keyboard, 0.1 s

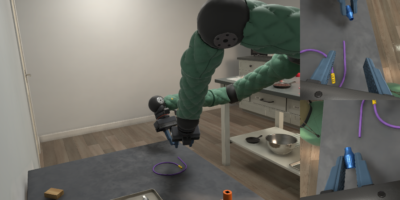R 78 516 1312, 33 79 -52, -85 0 -53, 18. L 108 477 1174, -4 75 66, 100 0 6, 50. Base. Camera 572, -2 23 97, 100 8 0

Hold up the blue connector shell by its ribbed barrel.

R> x18 L> f1
